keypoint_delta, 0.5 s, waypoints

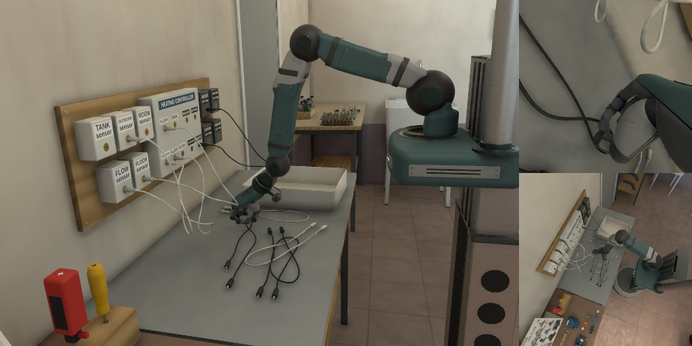R -75 536 1240, 1 97 26, -100 0 2, 0, tips 18 40 107, 19 53 108, 6 44 64. Base. Camera 566, -2 28 96, 100 5 0

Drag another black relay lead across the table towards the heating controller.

R500500500563500499437500501t498453517i497550516m500499508 B500500500
